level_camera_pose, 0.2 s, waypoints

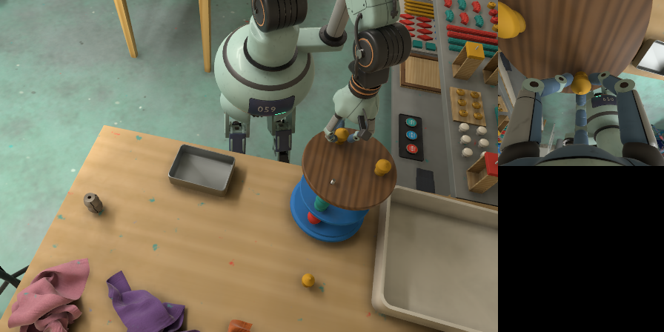R 257 680 514, 0 100 0, -87 0 50, 27, tips 0 -22 145, 19 11 146, -18 10 146. Base. Camera 962, 5 85 52, 100 -6 0
R564670379500600500413500550027t500500500i500500500m500500500 B500500500

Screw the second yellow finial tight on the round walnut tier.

R564670379500600500413500549012t500503499i494497498m505497498
